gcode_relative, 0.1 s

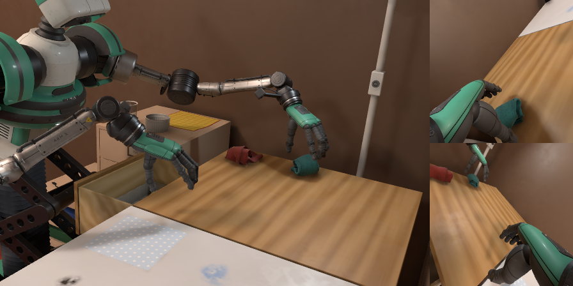R 523 -136 248, 19 8 -98, 91 36 21, 70, tips 15 4 124, 21 89 125, 4 90 125, -12 90 121, -28 92 108. L 760 244 242, 13 -9 -99, -78 60 -16, 96, tips 15 9 124, 22 -103 125, 4 -102 125, -13 -103 122, -28 -102 103. Base. Camera 892 -984 670, -29 90 -33, 94 33 7

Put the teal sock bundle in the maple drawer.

T2 G91 G1 X2.0 Y1.1 Z-3.4 A0.4 B0.6 C0.0 S95.5
